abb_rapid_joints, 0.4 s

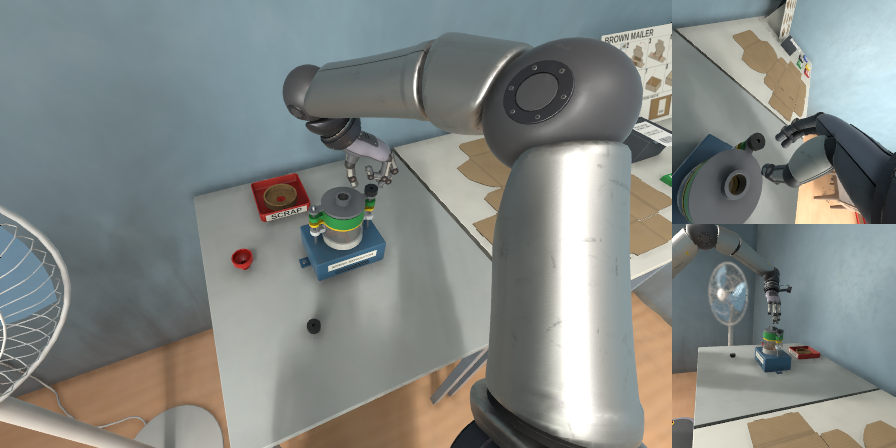R joints 140 22 26 84 -64 -93 132, 513 -254 208, 0 0 -100, -23 -97 0, 34, tips 12 16 104, 20 63 105, 5 63 106, -9 34 55. Torso joints 629. Base. Head -22 48. Camera 124 -31 581, 62 -26 -74, -38 -92 0
MoveAbsJ [140.5,21.9,26.3,83.9,-64.5,-92.6,131.8], vmax, fine, tool0;
g_MoveTo 34.0;
Set_thumb [12.2,16.1,104.4];
Set_index [19.9,62.5,105.3];
Set_middle [5.5,62.8,105.5];
Set_ring [-8.5,33.6,55.3];
Set_torso [629.0];
Set_base [0.0,0.0,0.0];
Set_head [-22.4,47.7];

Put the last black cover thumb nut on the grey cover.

MoveAbsJ [154.8,35.0,27.4,118.8,-88.4,-69.2,110.0], vmax, fine, tool0;
g_MoveTo 33.6;
Set_thumb [12.2,16.2,104.4];
Set_index [19.9,62.0,105.3];
Set_ring [-8.8,33.6,54.8];
Set_base [-0.2,0.0,0.0];
Set_head [-22.2,47.7];
